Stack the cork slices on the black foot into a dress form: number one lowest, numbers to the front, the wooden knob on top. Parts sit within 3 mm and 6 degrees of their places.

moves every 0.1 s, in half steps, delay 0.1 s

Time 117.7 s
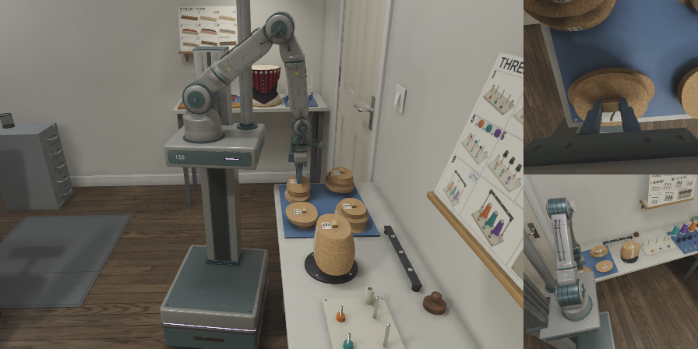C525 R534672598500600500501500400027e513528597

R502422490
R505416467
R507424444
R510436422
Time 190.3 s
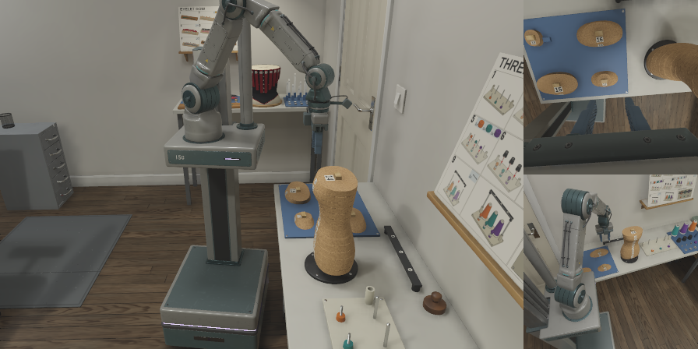C525 R541621546500600500501500400044e482508580

R488560589
R489564586e528506527
R488568583
R487570581
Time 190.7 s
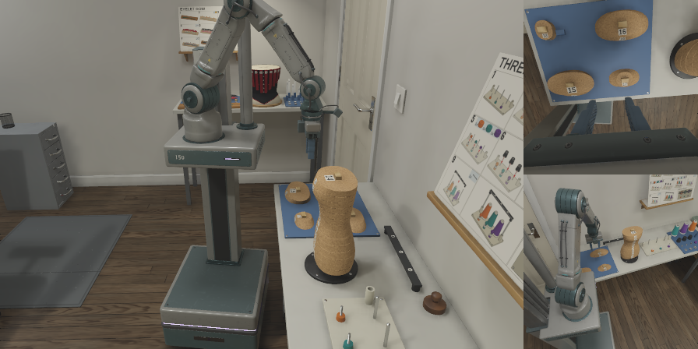C525 R539635565500600500501500400044e488509586

R489572580
R490576578
R490580573
R490582569
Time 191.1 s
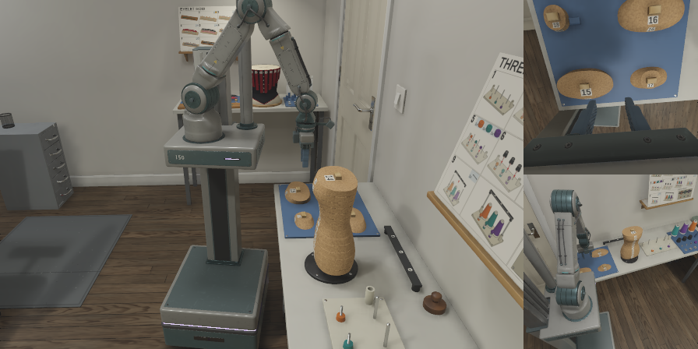C525 R536651582500600500501500400044e499516591

R490586564
R493586556
R492584545
R494570529
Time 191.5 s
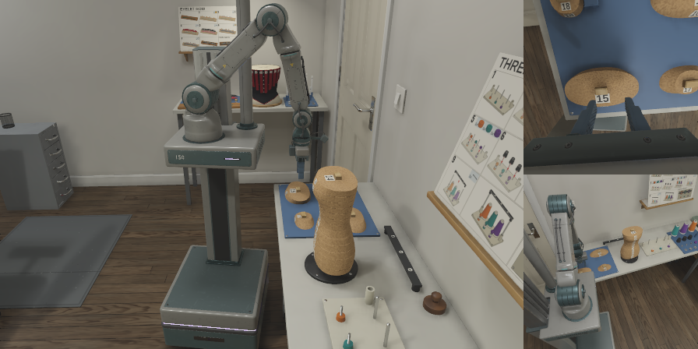C525 R535669595500600500501500400044e513528597

R498548514
R500526504
hold
hold
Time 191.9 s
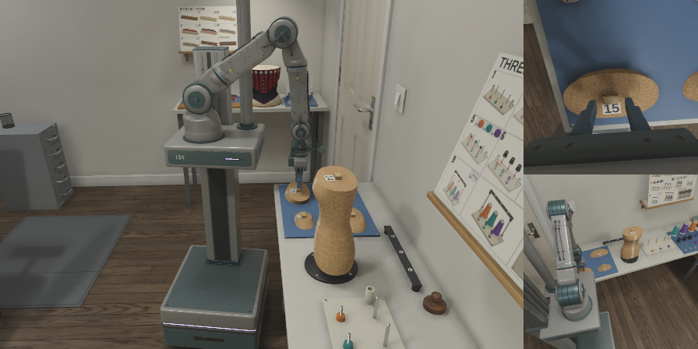C525 R534679598500600500501500400044e518534599

hold
hold
R500504500
R498510501
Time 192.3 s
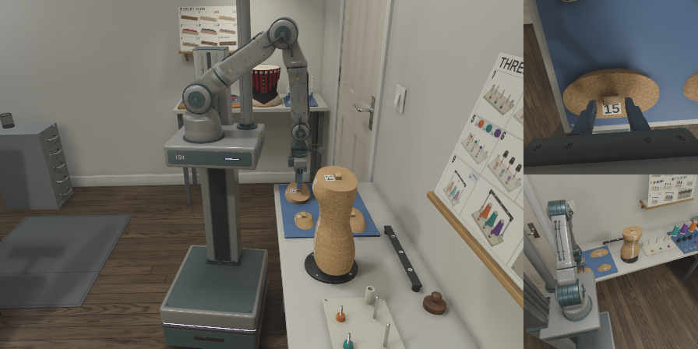C525 R534679598500600500501500400044e518534599

R498518501
R500524500
R500520500
R500514500
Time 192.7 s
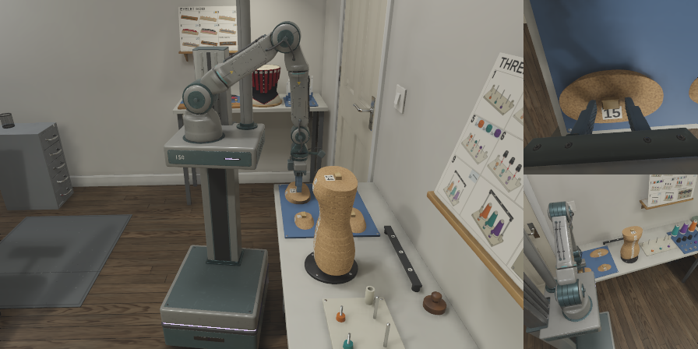C525 R534683598500600500501500400044e521538598

hold
R500502500
R500500500500500500495
hold
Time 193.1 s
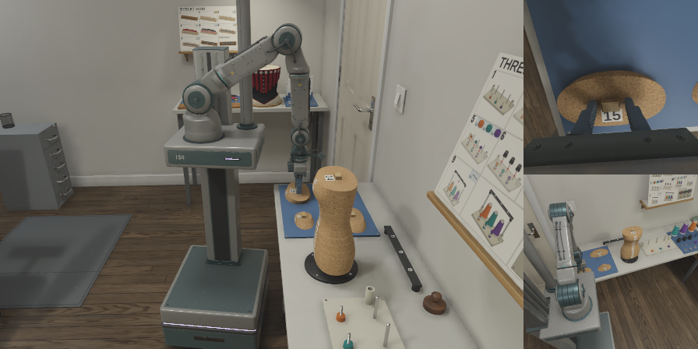C525 R534684598500600500501500400039e521539598

hold
hold
R500500500500500500480
hold
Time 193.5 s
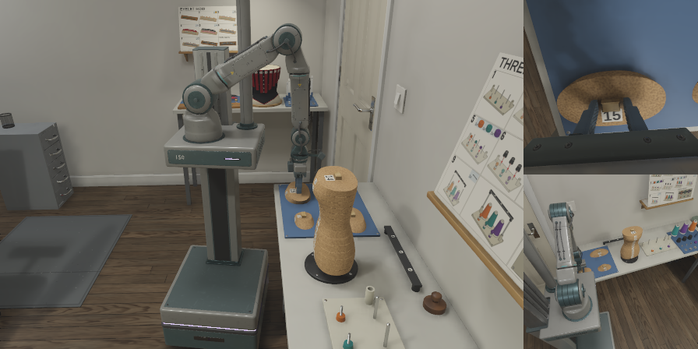C525 R534684598500600500501500400027e521539598

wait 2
R500498500
R500486500500500500490
R500470500
R501442497
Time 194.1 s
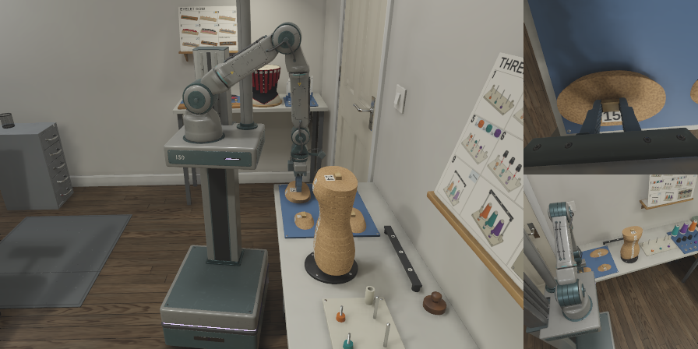C525 R534681598500600500501500400027e520536599

R500420491
R502406475
R505402458
R507402448
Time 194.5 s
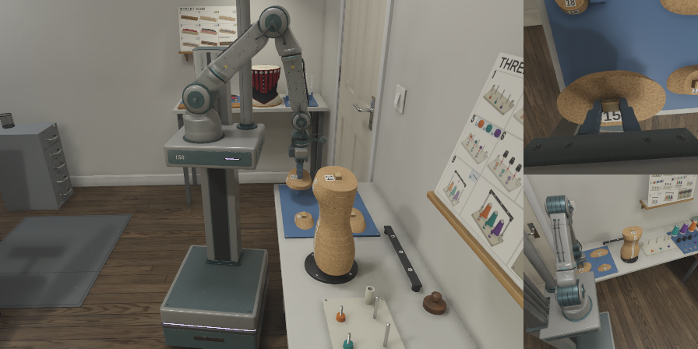C525 R535662593500600500501500400027e506521596

R507404444
R507406439
R508410437e434458486
R511412433e441466492
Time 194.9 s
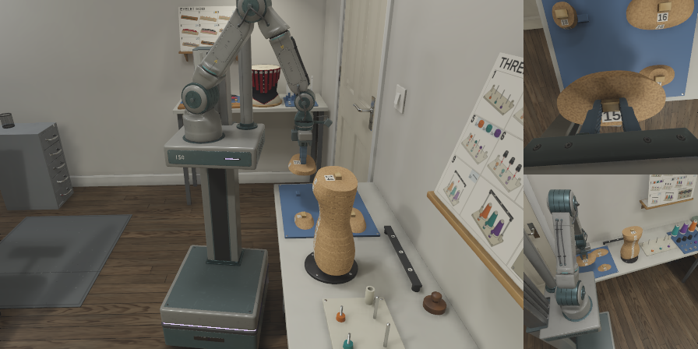C525 R536642580500600500501500400027e490510591

R510414431
R509418425
R510424421
R512428417
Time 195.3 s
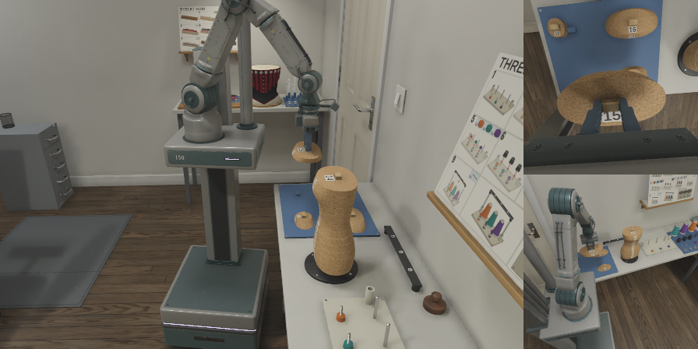C525 R539624564500600500501500400027e480505588

R512434413
R513440408
R513446404
R514452401
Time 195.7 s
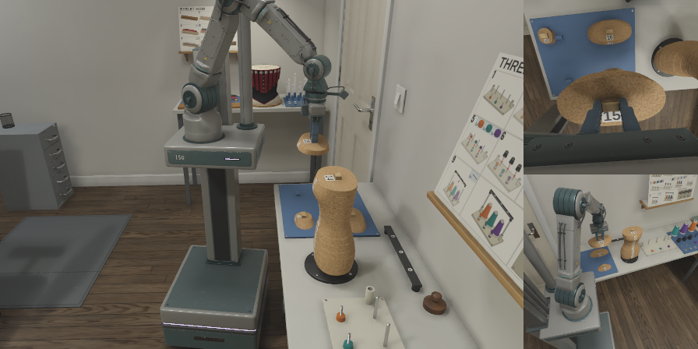C525 R541610544500600500501500400027e478505583

R513460399
R513466395
R512472393
R514480392e527536450
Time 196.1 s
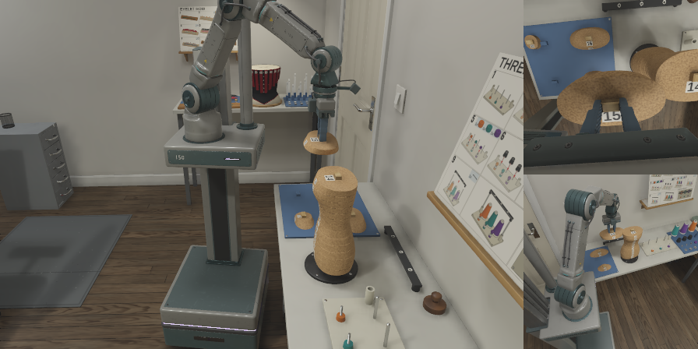C525 R544602522499600501501501400027e481511572

R514486392e530544446
R516494391
R513502390
R511514400
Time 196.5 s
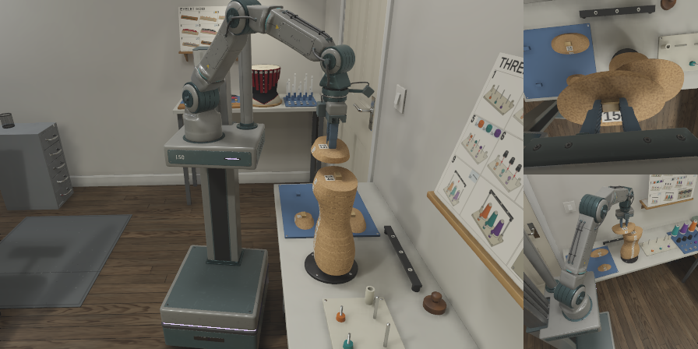C525 R548601499499600501501501400027e488523559

R512526415
R508530446
R503526474
R499514494
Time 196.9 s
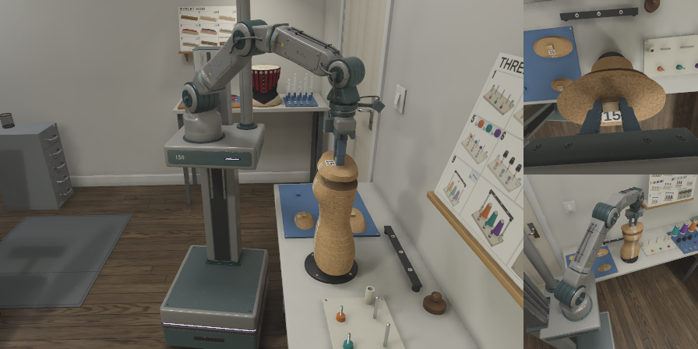C525 R549607486499600501501501400027e492534550

R499502498499500498500
hold
hold
hold
R501504502
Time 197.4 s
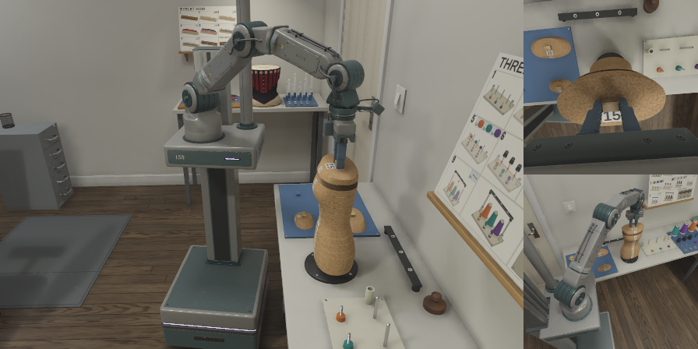C525 R549607486500600500501500400027e491534550

R500508500
R498512501
R498512501
R498510501
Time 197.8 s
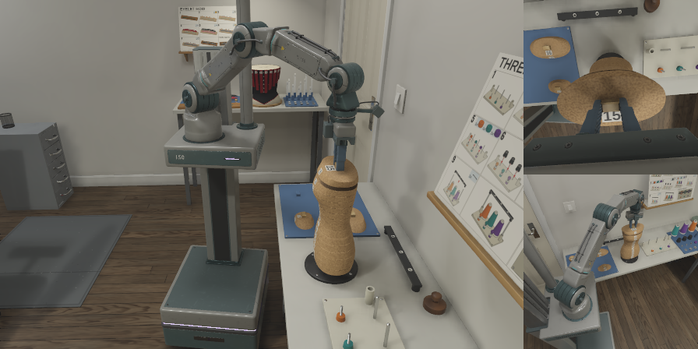C525 R549609486500600500501500400027e492534549

R500510500
R500508500
R500506500
hold
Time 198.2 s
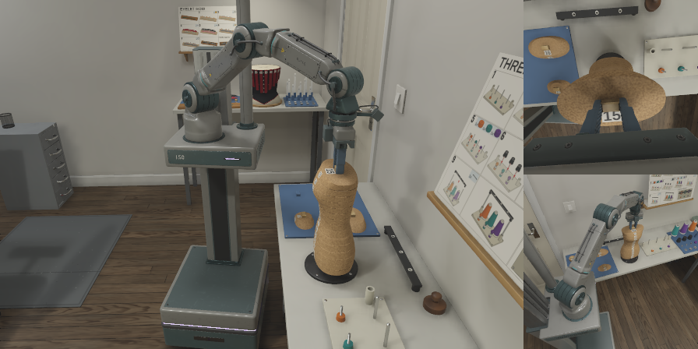C525 R549611486500600500501500400027e492535549

hold
R500502500500500500517
hold
hold
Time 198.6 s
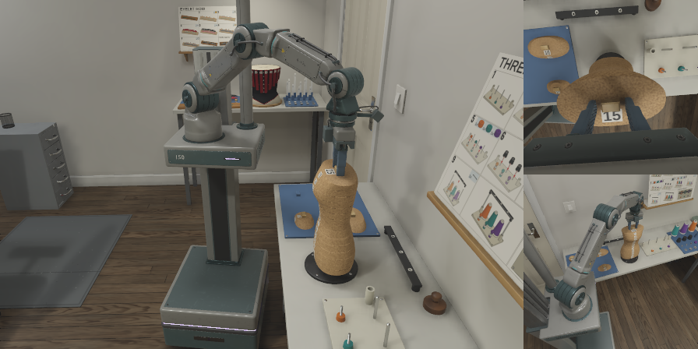C525 R549612486500600500501500400044e492535549

hold
R498498501
R498486501
R501474502
R504460509
R509456520
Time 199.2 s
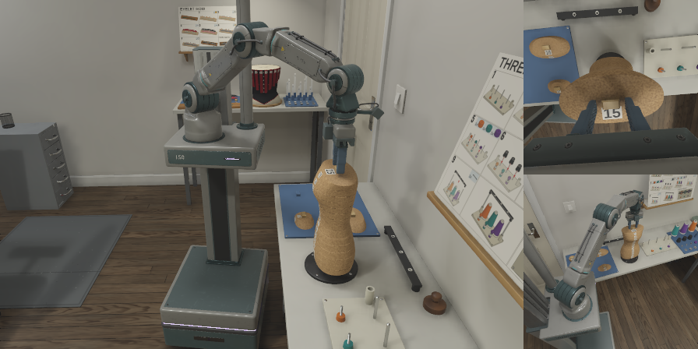C525 R550608486500600500501500400044e491533550

R522464547
R534482574
R544498590
R545510596
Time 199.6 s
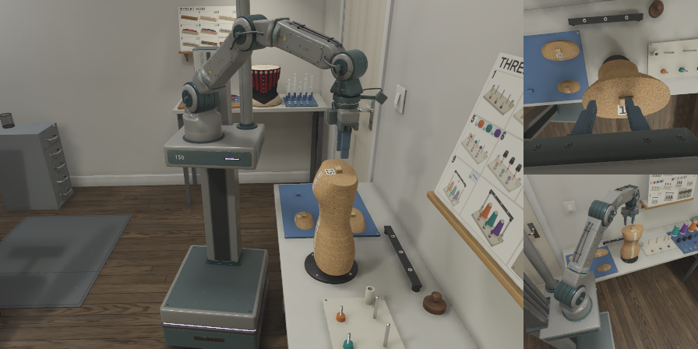C525 R555602498500600500501500400044e493527558

R545520596
R545528596
R542540591e525492544
R539550585
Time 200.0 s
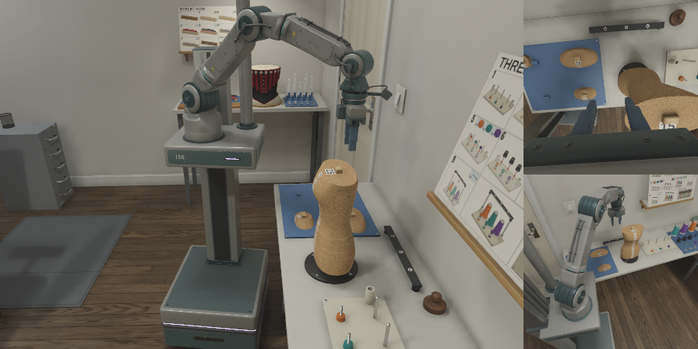C525 R565607518500600500501500400044e497523568

R536564578
R532576569
R527586558
R522592552
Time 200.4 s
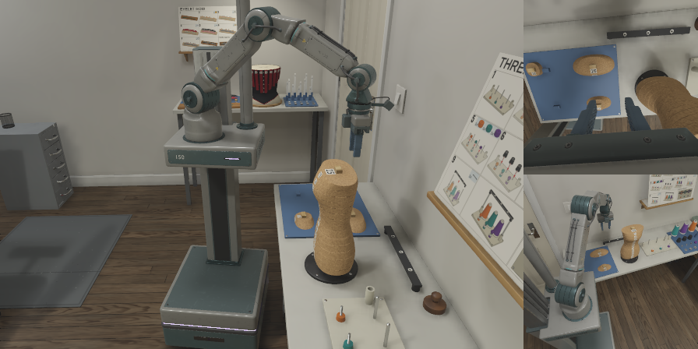C525 R572622534500600500501500400044e504527572

R520596544
R517600536
R513602529
R509604524
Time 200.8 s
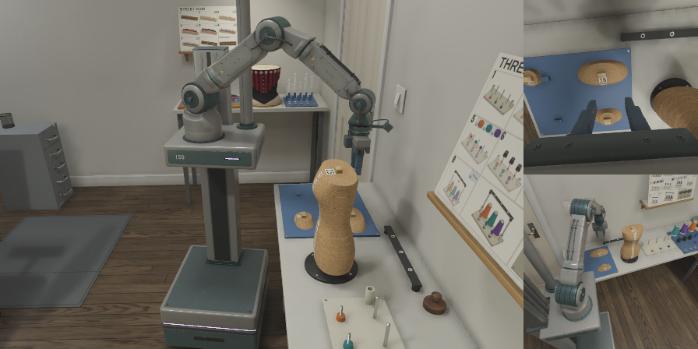C525 R576643543500600500501500400044e512536573

R508606523
R507604519
R506598513
R503588507
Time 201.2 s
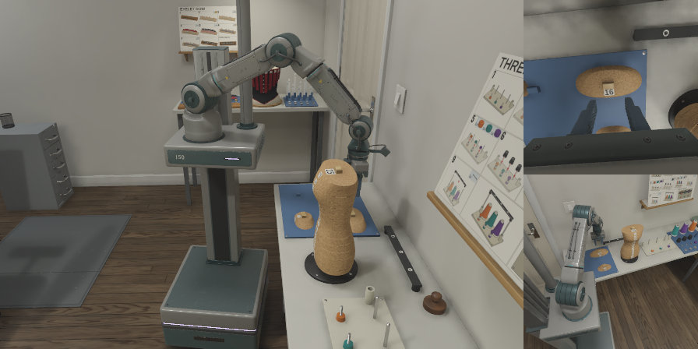C525 R578666548499600500501500400044e519550571

R502564504
R499538503
R501516502
hold
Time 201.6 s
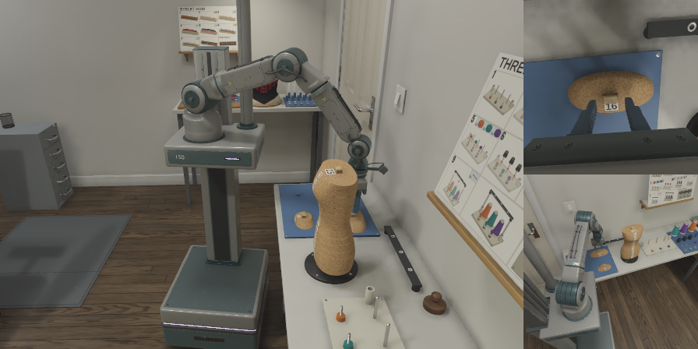C525 R579678548500600500501500400044e522557571

hold
hold
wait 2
R498504501
R498510501
